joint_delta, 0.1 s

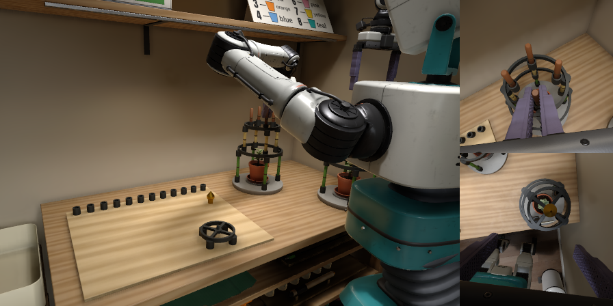R joints 140 26 -109 76 132 -106 48, 440 -160 431, 0 0 -100, 0 -100 0, 128. L joints 118 28 -106 88 -98 65 57, 648 111 309, 63 -8 -77, -11 -99 0, 11. Torso joints 392. Base. Camera -413 571 483, 92 -28 -28, -28 -96 5

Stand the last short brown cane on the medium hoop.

L496501498504494496506489
